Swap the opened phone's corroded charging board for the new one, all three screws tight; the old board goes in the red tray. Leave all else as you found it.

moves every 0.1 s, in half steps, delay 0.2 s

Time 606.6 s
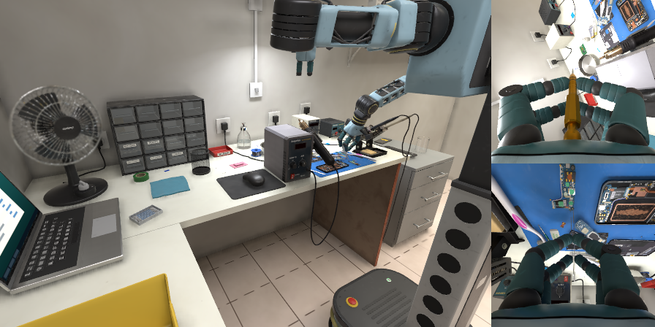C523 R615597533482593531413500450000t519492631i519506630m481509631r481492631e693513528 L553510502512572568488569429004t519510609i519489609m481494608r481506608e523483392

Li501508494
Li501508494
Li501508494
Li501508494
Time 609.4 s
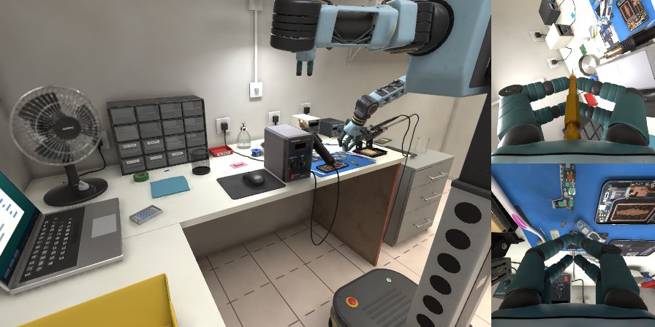C523 R615597533482593531413500450000t519493630i519506630m481509631r481493631e693513528 L553510502512572568488569429004t519510609i519489609m481494608r481506608e523483392

R502496498 Li501508494
R502494498i500498499r500504499 Li501508494
R502492500t500501500m500497499r500503499 Li501508494
R500492502i500499500m500498499 Li501508494
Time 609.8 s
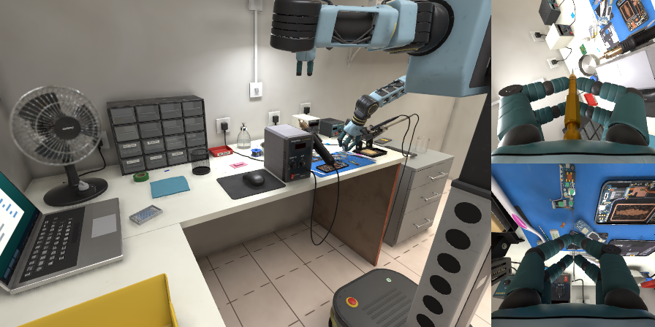C523 R615597533482593531413500450000t519493630i519506630m481509631r481493631e693513528 L553510502512572568488569429004t519510609i519489609m481494608r481506608e523483392

R500490502t500501500r500502499 Li501508494
R500492502t500501500 Li501508494
Rt500500499i500499499m500498499 Li501508494
Rt500500499r500502499 Li501508494
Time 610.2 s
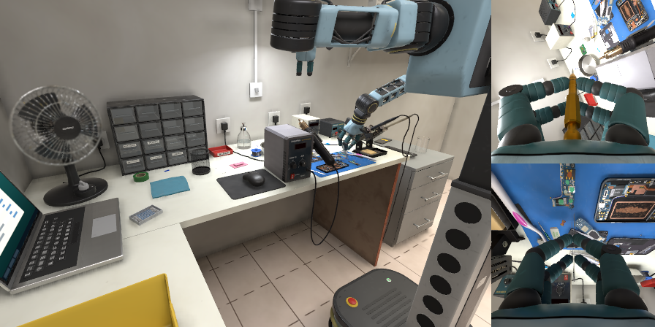C523 R615596534482593531413500450000t519493631i519507631m481509631r481492631e693513528 L553510502512572568488569429004t519510609i519489609m481494608r481506608e523483392

Ri500500499 Li501508494
Rt500501500 Li501508494
Rt500500501 Li501508494
Li501508494
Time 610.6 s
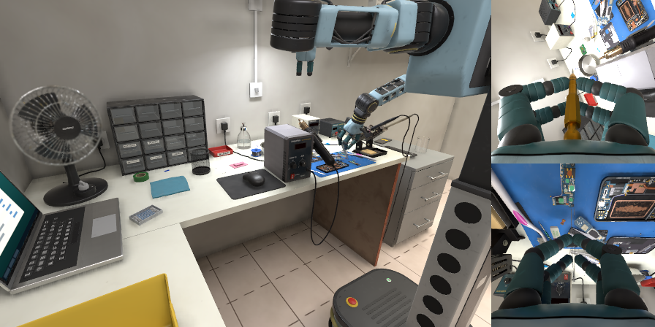C523 R615596534482593531413500450000t519492630i519507630m481509631r481492631e693512528 L553510502512572568488569429004t519510609i519489609m481494608r481506608e523483392

Ri500499500r500502499 Li501508494
Li501508494
Li501508494
Rt500501499 Li501508494
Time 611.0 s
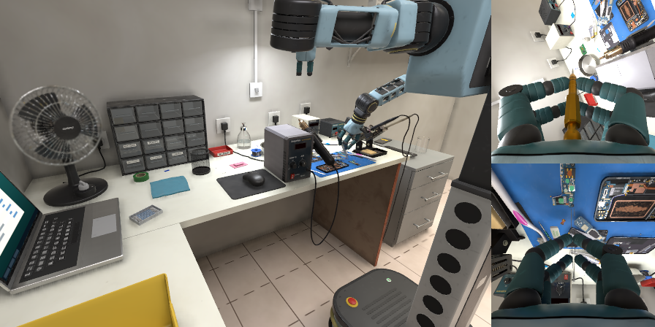C523 R615596534482593531413500450000t519492631i519507630m481509631r481492631e693512528 L553510502512572568488569429004t519510609i519489609m481494608r481506608e523483392

Li501508494
Li501508494
Li501508494
Li501508494
Li501508494
Li501508494
Li501508494
Li501508494
Li501508494
Li501508495
Rr500503499 Li501508495
Li501508494
Li501508494
Li501508494
Li501508494
Li501508494
Li501508494
Li501508494
Li501508494
Li501508494
Ri500499500m500497499 Li501508494
Li501508494
Li501508494
Li501508494
Li501508494
Li501508494
Li501508494
Li501508494
Li501508494
Li501508494
R504496498 Li501508494
R508492493 Li501508494
R517488487 Li501508494
R529490478 Li501508494
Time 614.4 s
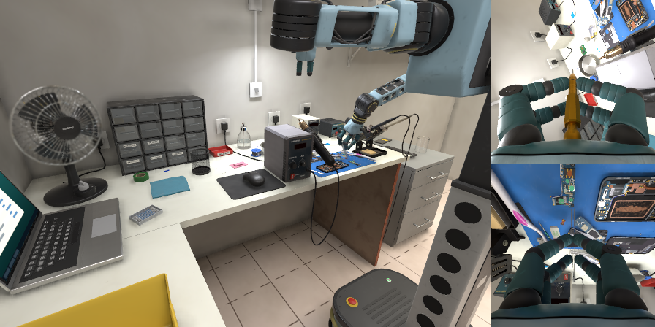C523 R615596534482593531413500450000t519492630i519507631m481509631r481492631e693512528 L553510502512572568488569429004t519510609i519489609m481494608r481506608e523483392

R534496474 Li501508494
R531504476 Li501508494
R521508485 Li501508494
R511506491 Li501508494
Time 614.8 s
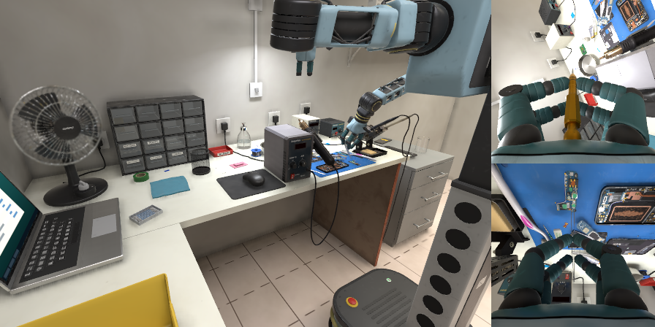C523 R618594531482593531413500450000t519492630i519507631m481509631r481492631e696512529 L553510502512572568488570429004t519510609i519489609m481494608r481506608e523483392

Li501508494
Li501508494
Li501508494
Li501508494
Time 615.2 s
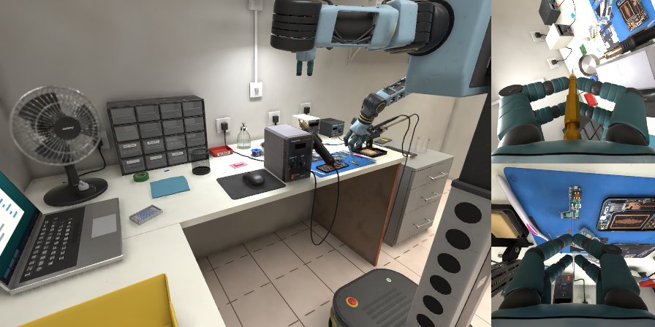C523 R620595529482593531413500450000t519492630i519507631m481509631r481492631e698513528 L553510502512572568488569429004t519510609i519489609m481494608r481506608e523483392

Li501508494
Li501508494
Li501508494
Li501508494
Li501508494
Li501508494
Li501508494
Li501508494
Li501508494
R504500498 Li501508494
R506504494 Li501508494
R507508491 Li501508494
R506510494 Li501508494
R504508496 Li501508494
R502506498 Li501508494
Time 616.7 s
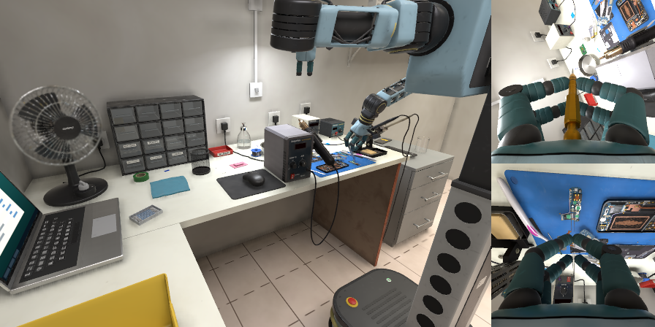C523 R621596528482593531413500450000t519492630i519507631m481509631r481492631e698513528 L553510502512572568488569429004t519510609i519489609m481494608r481506608e523483392

R502504498 Li501508494
Li501508494
Li501508494
Li501508494
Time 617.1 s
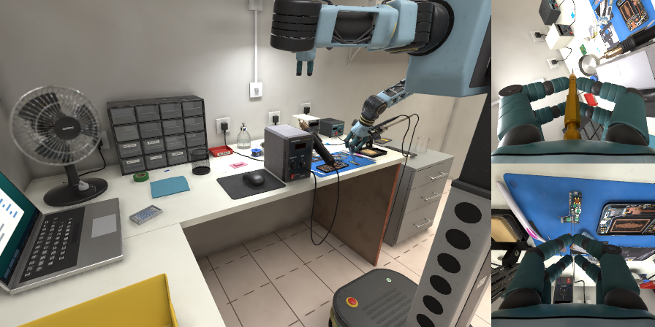C523 R621597528482593531413500450000t519492630i519507631m481509631r481492631e698514528 L553510502512572568488569429004t519510609i519489609m481494608r481506608e523483392

Li501508494
Li501508494
Li501508494
Li501508494
Li501508494
Li501508494
Li501508494
Li501508494
Li501508494
Li501508494
Li501508494
Li501508494
R502498500 Li501508494
Li501508494
Li501508494
Li501508494
Li501508494
Li501508494
Li501508494
Li501508494
Li501508494
Li501508494
Li501508494
Li501508494
Li501508494
Li501508494
Li501508494
Li501508494
Li501508494
Li501508494
Li501508494
Li501508494
R504498498 Li501508494
R504500498 Li501508494
Li501508494
Li501508494
Li501508494
Li501508494
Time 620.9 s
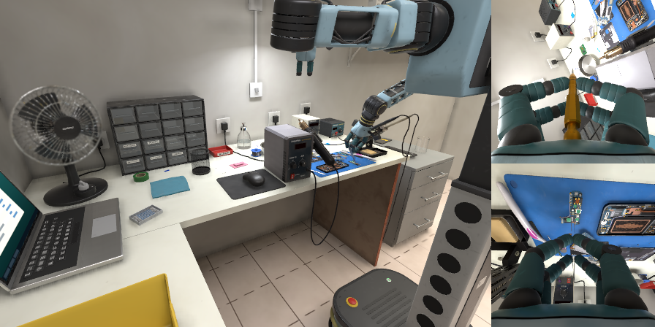C523 R621597528482593531413500450000t519492630i519507631m481509631r481492631e698514528 L553510502512572568488569429004t519510609i519489609m481494608r481506608e523483392

Li501508494
Li501508494
Li501508494
Li501508494
Li501508494
Li501508494
Li501508494
Li501508494
Li501508494
Li501508494
Li501508494
Li501508494
R500498500 Li501508494
Li501508494
Li501508494
R502500500 Li501508494
Li501508494
Li501508494
Li501508494
Li501508494
Li501508494
Li501508494
Li501508494
Li501508494
Li501508494
Li501508494
Li501508494
Li501508494
Li501508494
Li501508494
Rt500501500i500498499m500496499r500504499 Lt500495497i501508494
Li501508494
Li501508494
Ri500498499r500504498 Li501508494
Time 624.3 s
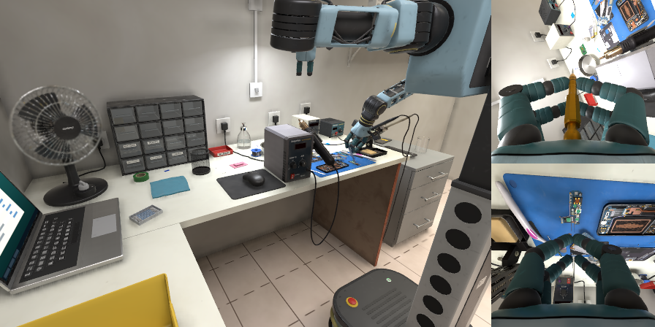C523 R621597528482593531413500450000t519492631i519507631m481509631r481492631e698514528 L553510502512572568488569429004t519510609i519489609m481494608r481506608e523483392

Li501508494
Li501508494
Li501508494
Li501508494
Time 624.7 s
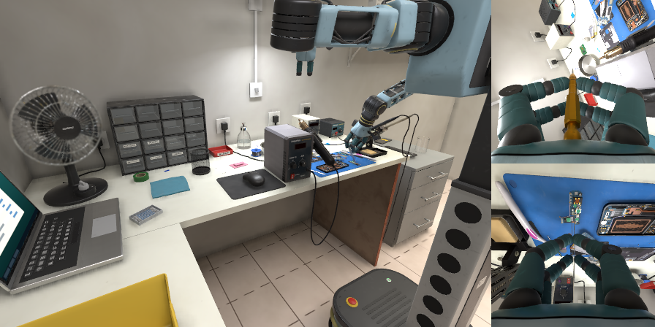C523 R621597528482593531413500450000t519492631i519506630m481509631r481492631e698514528 L553510502512572568488569429004t519510609i519489609m481494608r481506608e523483392

Li501508494
Li501508494
Li501508494
Li501508494
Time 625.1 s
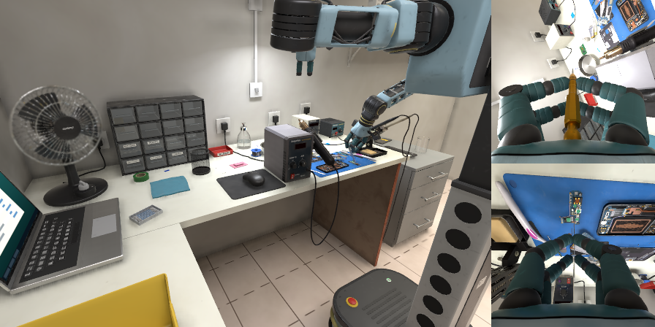C523 R621597528482593531413500450000t519492631i519506630m481509631r481492631e698514528 L553510502512572568488569429004t519510609i519489609m481494608r481506608e523483392

Rt500505498i500493497m500492496r500508496 Li501508494
Ri500492497m500491496r500509496 Li501508494
Rt500502499i500497499m500495498r500505498 Li501508494
Rm500496498r500504498 Li501508494
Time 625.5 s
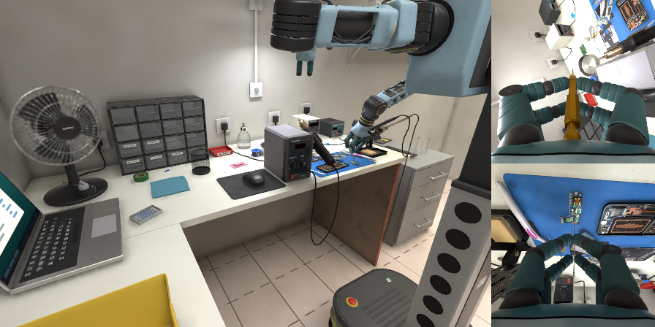C523 R621597528482593531413500450000t519493631i519506630m481509631r481493631e698514528 L553510502512572568488569429004t519510609i519489609m481494608r481506608e523483392

Li501508494
Li501508494
Li501508494
Li501508494
